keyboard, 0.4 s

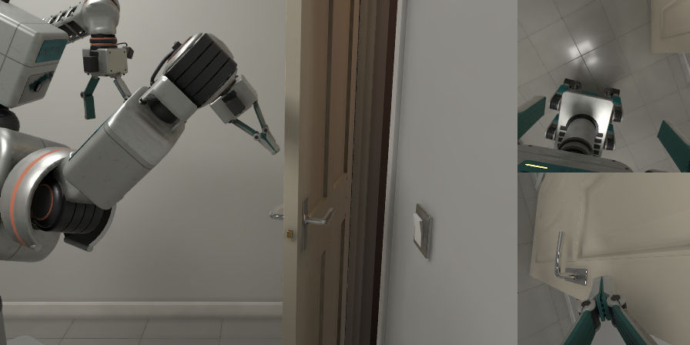R 33 273 1267, 61 78 12, 79 -61 -2, 0. L -371 223 1328, 0 100 0, 79 0 -61, 144. Camera 1354, 0 26 97, 100 0 0

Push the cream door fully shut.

R> d35 f1 s11 k1 e1 l2
